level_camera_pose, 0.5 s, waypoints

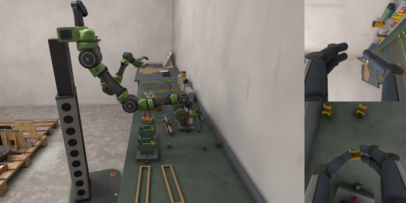R 287 657 1231, 15 93 -34, -91 -1 -41, 14, tips 0 -15 144, 12 16 146, -12 16 146. L -63 342 2073, 76 2 65, -2 100 -1, 30, tips 0 24 145, 12 -23 146, -12 -23 146. Base. Camera 1600, -1 35 94, 100 2 0
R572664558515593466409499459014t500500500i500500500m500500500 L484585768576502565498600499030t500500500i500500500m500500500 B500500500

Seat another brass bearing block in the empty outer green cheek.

R530656563526592471447488416000t500520490i500482492m500484493
